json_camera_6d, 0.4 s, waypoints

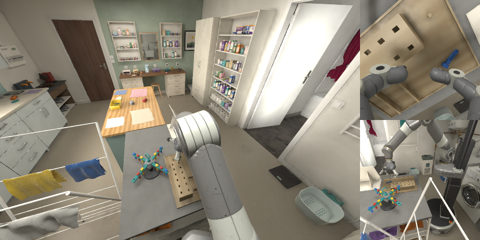R 7 255 888, 0 76 64, 36 -60 71, 31, tips 0 -30 157, 30 123 158, 0 25 160, -30 121 160. Base. Camera 1738, 0 -81 -58
{"arm": {"position": [0.007, 0.255, 0.888], "rotation": [-0.934, -0.230, 0.274, 0.358, -0.602, 0.713], "gripper": 0.031, "thumb": [0.000, -0.030, 0.157], "index": [0.030, 0.123, 0.158], "middle": [0.000, 0.025, 0.160], "ring": [-0.030, 0.121, 0.160]}, "base": [0.000, 0.000, 0.000]}

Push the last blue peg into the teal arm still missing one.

{"arm": {"position": [0.030, 0.258, 0.903], "rotation": [-0.884, -0.316, 0.346, 0.468, -0.570, 0.676], "gripper": 0.028, "thumb": [0.000, -0.027, 0.158], "index": [0.030, 0.125, 0.157], "middle": [0.000, 0.024, 0.160], "ring": [-0.030, 0.126, 0.156]}, "base": [0.000, 0.000, 0.000]}
